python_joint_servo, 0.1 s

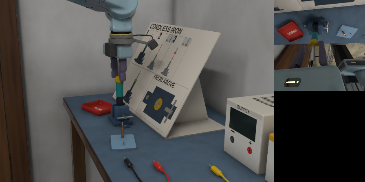R joints -69 62 -53 68 24 85 160, 514 454 139, 0 -1 -100, 23 -97 0, 38. Torso joints 513. Camera 258 -509 359, 29 92 -26, 95 -30 0
arm.servo_j([-1.202, 1.087, -0.923, 1.194, 0.412, 1.475, 2.787])
arm.gripper.move(0.038)
torso.move(0.513)

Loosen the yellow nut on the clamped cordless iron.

arm.servo_j([-1.205, 1.088, -0.926, 1.195, 0.413, 1.471, 2.789])
